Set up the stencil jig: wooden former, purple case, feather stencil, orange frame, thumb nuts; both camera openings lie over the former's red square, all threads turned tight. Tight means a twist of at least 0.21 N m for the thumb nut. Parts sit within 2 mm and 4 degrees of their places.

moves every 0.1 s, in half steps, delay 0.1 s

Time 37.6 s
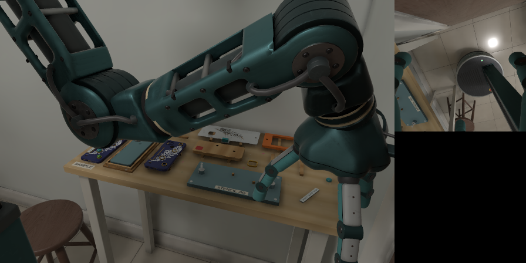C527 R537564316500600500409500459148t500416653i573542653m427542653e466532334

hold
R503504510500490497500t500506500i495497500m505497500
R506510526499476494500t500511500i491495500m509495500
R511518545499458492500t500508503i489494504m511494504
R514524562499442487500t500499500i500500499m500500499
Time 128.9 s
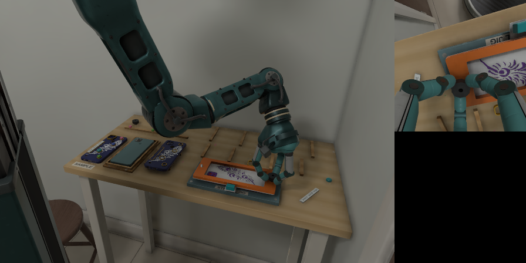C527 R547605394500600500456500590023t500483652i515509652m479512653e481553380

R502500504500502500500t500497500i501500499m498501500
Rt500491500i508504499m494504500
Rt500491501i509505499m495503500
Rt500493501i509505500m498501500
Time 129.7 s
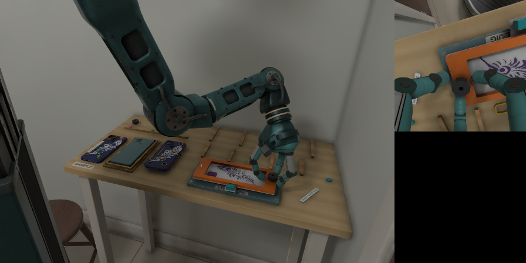C527 R547605395500600500457500590041t500472652i525515653m475515653e482553380

R473456523505486489500
R447468545510472480500
R424480561512460477500
R418484569512456474500
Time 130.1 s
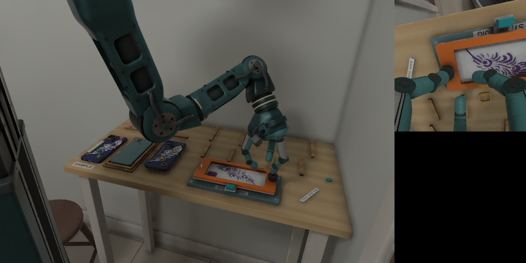C527 R540598401509599505446501584041t500472652i525514653m475514653e474555378

R418484571509456477500
R420486573509456481500
R421488574505454486500
R419490574503454490500
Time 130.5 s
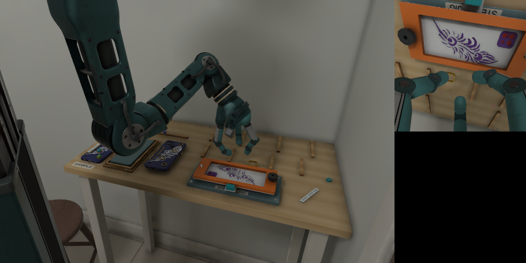C527 R523594416521596516423506563041t500472652i525514653m475514653e458559371

R420490575503454492500
R419490577502452494500
R419492577502452494500
R419492577502452497500
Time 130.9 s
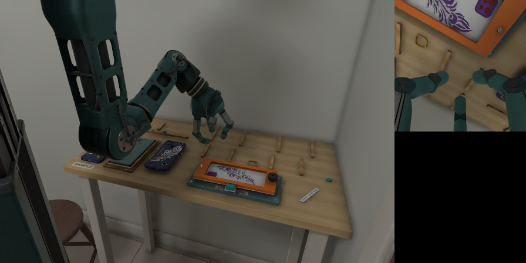C527 R507592432521595524407512535041t500472652i525514653m475514653e453559366

R422494577501452498500
R423494578500452497500
R421496578501452496500
R421496578501452496500
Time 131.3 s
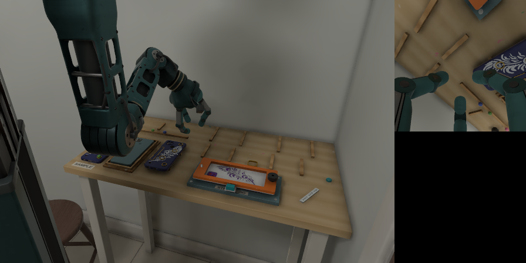C527 R490591447515594530401515502041t500472652i525514653m475514653e453559368

R422496577498452496500
R422496577496452495500
R422500577496452495500
R422504577495452494500
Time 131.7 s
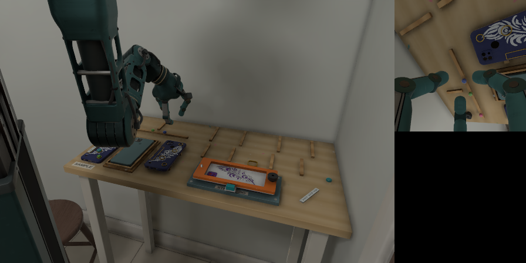C527 R473590463508595532407518468041t500472652i525514653m475514653e453558375

R422506577492452494500
R422508577489452492500
R425514576486452492500
R426522575483452493500
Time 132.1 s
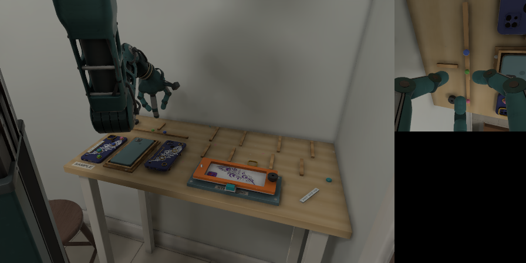C527 R457592479503596527424520438041t500472652i525514653m475514653e450556387

R430530573482452494500
R431536571479450495500
R437544566478452496500
R442550559478454499500
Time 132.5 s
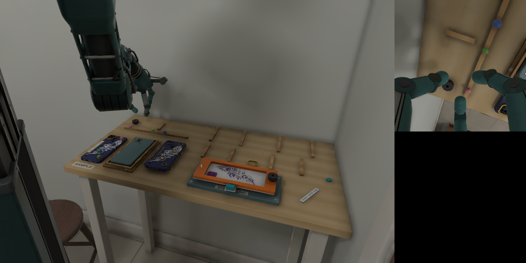C527 R442598493501599513452512413041t500472652i525514653m475514653e446550403

R454550546481462499500
R469540532487472501500
R484526518492484501500
R495512506
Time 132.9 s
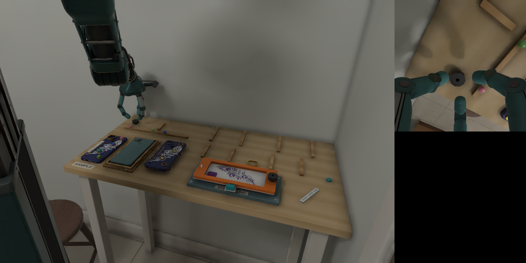C527 R433608501500600500474500403041t500472652i525514653m475514653e441539419

hold
hold
hold
R500512500
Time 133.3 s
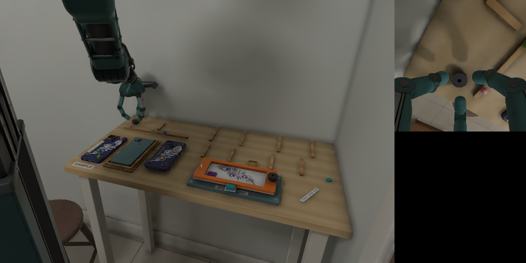C527 R433608502500600500475500403041t500472652i525514653m475514653e441537421

R500524500500498500500
R500528500
R500522500502498501500t500503500i497498500m503498500
R498514499t500505500i495497500m505497500
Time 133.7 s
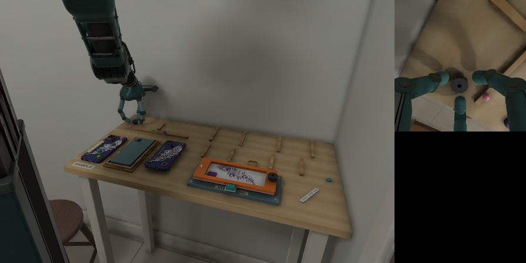C527 R433613502500600500476500403040t500472652i525514653m475514653e441536423

hold
R500500500t500505500i495497500m505497500
R502500501500502500500t500505500i495497500m505497500
Rt500505500i495497500m505497500
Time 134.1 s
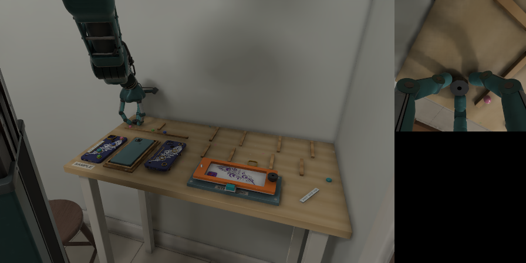C527 R433614502500600500477500403028t500478652i519511653m481511653e441536423

R500500500t500505500i495497500m505497500
Rt500502499i496498498m504498498
Rt500506497i492495495m508495495
Rt500509495i487493492m513493492
Rt500510495
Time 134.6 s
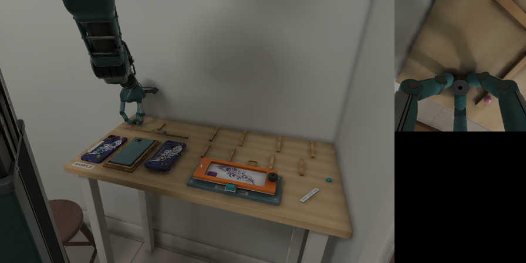C527 R433614502500600500476500403023t500480653i517510653m483510653e441535423

R500496500i488493494m512493494
R501476498503500500500
R505456494506502499500t500509496
R514446481514506501500
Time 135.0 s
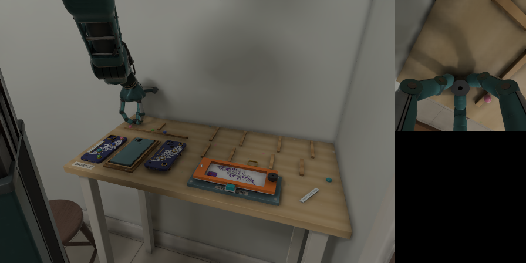C527 R433613502500600500476500403021t500481652i517510652m484509652e441536422

R522448469523510502500
R537450453529514504500
R552450436535520506500
R566454420534524505500
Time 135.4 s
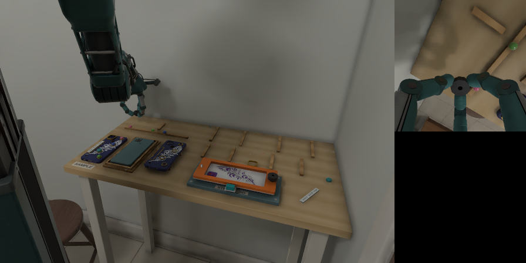C527 R436603498499599512471512405021t500481652i517510652m484509652e445548406

R573464410528528506500
R580474405519532504500
R584486403510532503500
R584494403503532502500
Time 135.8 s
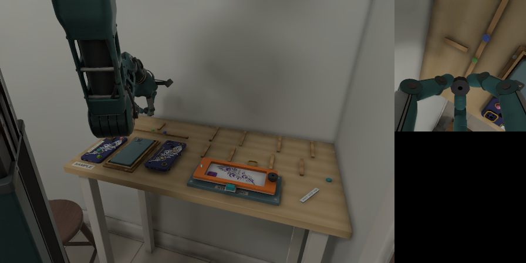C527 R451593480500594535452531418021t500481652i517510652m484509652e451558381

R584498403498532503500
R583500400490534503500
R582502401488532503500
R579506402482530504500
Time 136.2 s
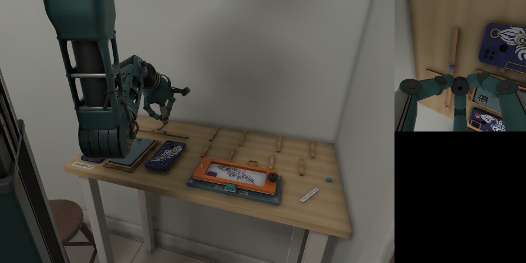C527 R469592460505594534434529431021t500481652i517510652m484509652e453559363

R578508401478530506500
R573510400475528507500
R571512396473524510500
R565514394475522511500
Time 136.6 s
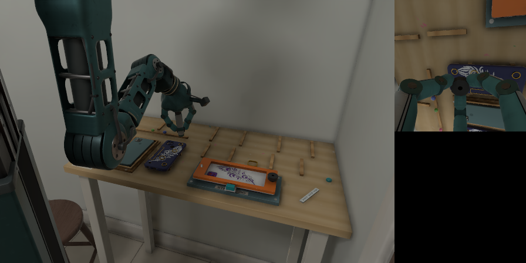C527 R483593441507597522421519442021t500481652i517510652m484509652e450559356

R561514393477520511500
R550516401481516506500
R538512421486512505500
R523510448492508501500
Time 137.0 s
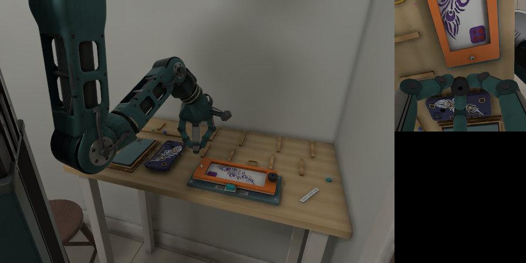C527 R496596420501600505412503452021t500481652i517510652m484509652e445558354

R512504477
hold
R500500500
hold
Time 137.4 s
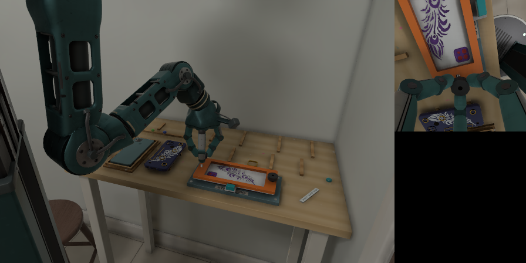C527 R500598410500600501410500456021t500481652i517510652m484509652e443558354

R499500502
R499500509
R497500510
R497500508499500502500
hold
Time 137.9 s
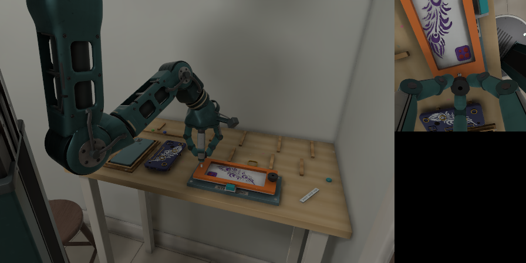C527 R500598411500600500410501456021t500481652i517510652m484509652e444558354

hold
hold
R500508500
R500518500
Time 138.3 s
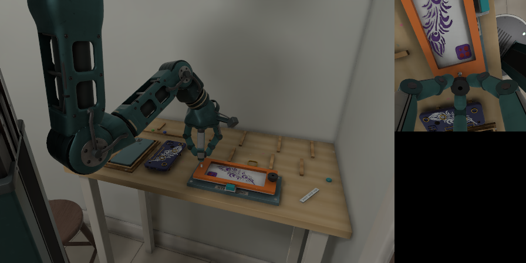C527 R500598412500600500410500456021t500481652i517510652m484509652e444558354

R500522500
R500518500i489492494m511493495
R500512500i489492494m511493495
R500510500i489492494
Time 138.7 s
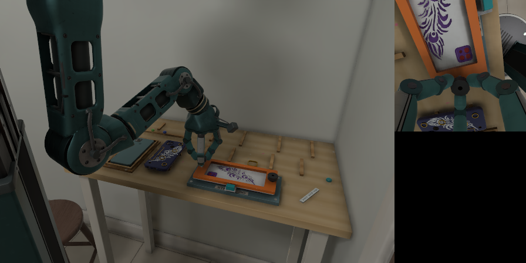C527 R500602412500600500410500456022t500481652i517510652m484510652e444558354

R500508500i489492494m511493494
R500508500i489492494m511493494
R500506500i489492494m511493494
R501506498i489492494
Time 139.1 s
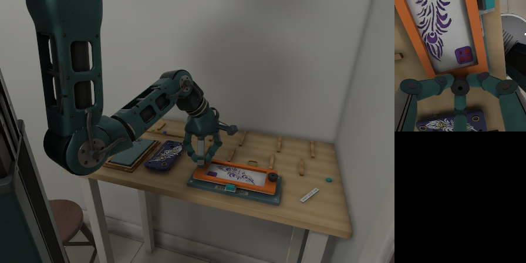C527 R500603412500600500410500456022t500481652i517510652m483510652e443558353

R501504498i489492494
R500504500i489492494
R500504500i489492494m511493495
Ri489492494
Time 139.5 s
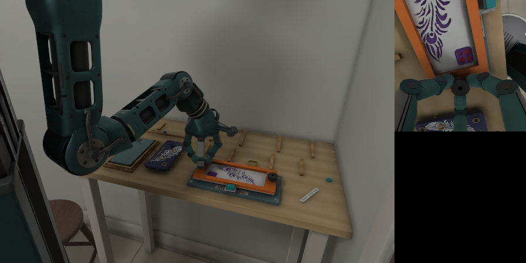C527 R500605412500600500410500456022t500481652i517510652m483510652e443558353

Ri489492494m511493494
Ri489492494m511493494
R501500498501506498500i489492494m511493494
R501500498500538500500i489492494m511493494
R500500500500574500500i489492494m511493494
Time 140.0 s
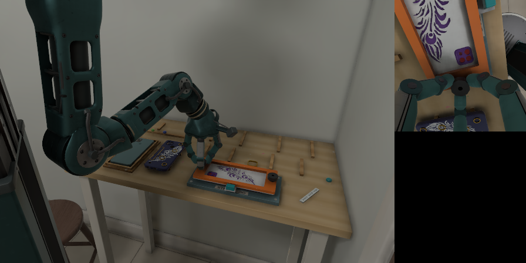C527 R500605412500600500410500457022t500481652i517510652m483510652e443558353

R500500500500596500500i489492494m511493494
R501500498500600500500i489492494m511493494
R501500498497598500500i489492495m511493495
R500500500497592500500t500507497i492494496m509494496
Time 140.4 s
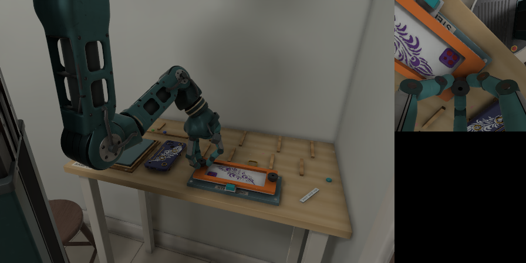C527 R500605412500600501401500515022t500481652i516510652m483510652e449559358

R500500500500560500500t500502499i497498499m503498499
R500502497500524500500t500499500i501500500m499500500
R500504497t500499500m499501500
R498504499499500502500t500498500i501501500m499501500
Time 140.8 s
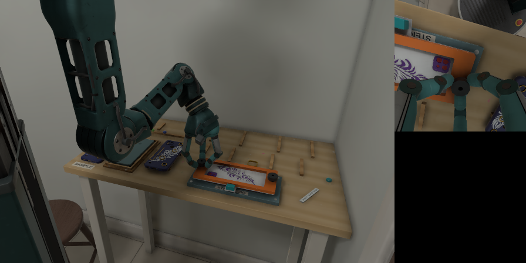C527 R500605412501600500417500556024t500480652i518510653m482511653e453559365

R492504504t500497500i502501500m499501500
R486502509t500494500i505503500m496503500
R479500515t500489500i508505500m492505500
R478500513500498500500t500490500
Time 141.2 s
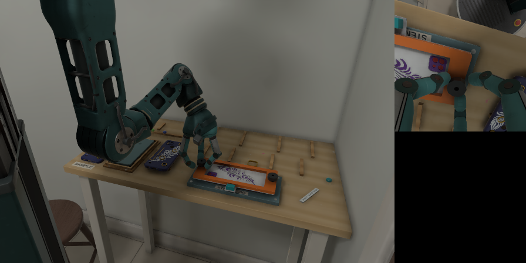C527 R498605412500600500417500556031t500475652i520511652m480512653e453559365

R476502502500488500500t500494499i505503500
R475502490500478500500
R473502486502476501500t500503499
R473500490502478501500t500506499
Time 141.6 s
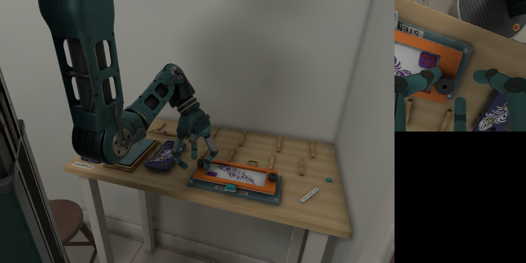C527 R494605412501600499412501548051t500460653i527515653m473516653e451559362

R474500501t500508499
R479500512t500510499
R483500523t500511499
R490500530t500510499
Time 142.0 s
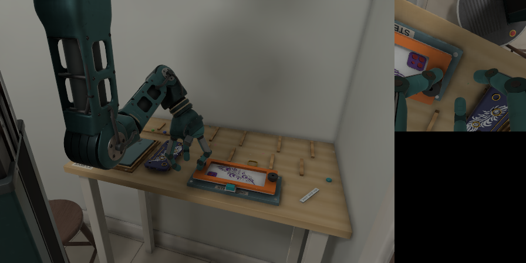C527 R489605411500600500409500542049t500465653i527516653m473516653e450559358

R499500529
R507498528
R515500521
R520500517t500497501
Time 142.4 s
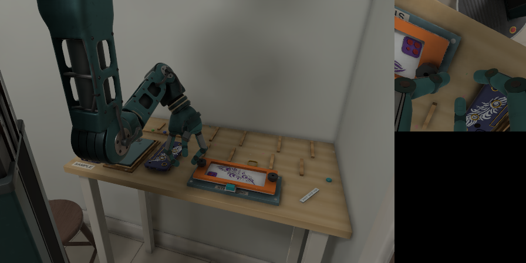C527 R488605417500600500409500541042t500474651i527516653m473516653e452559362

R523500509500498500500t500495501
R525500503t500493502
R526502494t500491502
R522502487t500489503
